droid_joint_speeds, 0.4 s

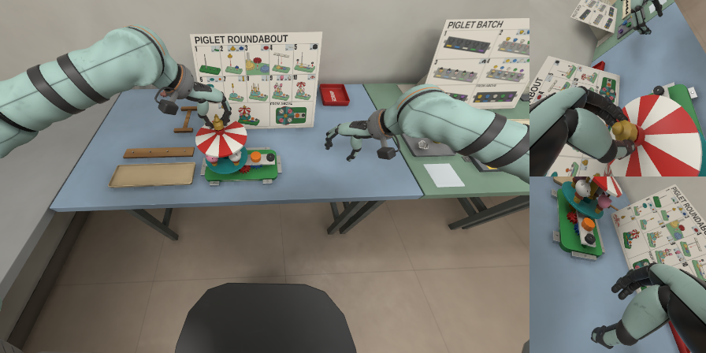R joints 61 73 -48 114 96 -65 26, 513 -196 122, 0 0 -100, 70 71 0, 51, tips 13 8 105, 20 71 105, 5 71 106. L joints 80 63 -55 103 109 -73 22, 545 130 189, -1 1 -100, -58 82 2, 19, tips 11 -23 104, 20 -56 105, 6 -54 104. Torso joints 193. Base. Head 1 46. Camera 170 2 519, 54 1 -84, 2 -100 0

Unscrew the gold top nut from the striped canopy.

[0.00, 0.00, 0.00, 0.00, 0.00, 0.00, 0.00, 0.37, 0.000, 0.000, 0.000, 0.000, 0.000, 0.000, 0.000, 0.000, 0.000, 0.46, -0.07, -0.53, 0.41, -0.80, -0.75, 2.92, 0.95, 0.002, -0.002, 0.000, 0.000, 0.000, 0.000, 0.000, 0.000, 0.000, 0.000, 0.000, 0.000, 0.000, 0.00, 0.00]
